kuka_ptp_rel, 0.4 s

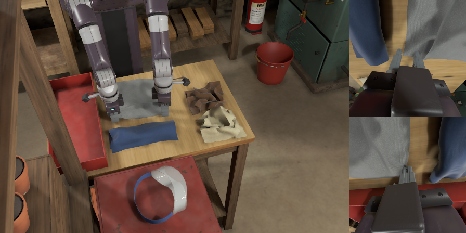R joints -11 80 13 43 1 45 -83, 567 -90 814, -4 0 -100, 100 6 -4, 2. L joints -8 92 -11 53 0 49 -92, 584 112 826, -5 0 -100, -98 18 5, 34. Torso joints 807. Base. Camera 1572 -67 1874, -66 15 -74, 24 97 -3

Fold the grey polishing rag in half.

R: GRIP(2.9)
L: PTP_REL {A1 0.04, A2 1.15, A3 -0.18, A4 -1.68, A5 0.08, A6 1.03, A7 -0.09}
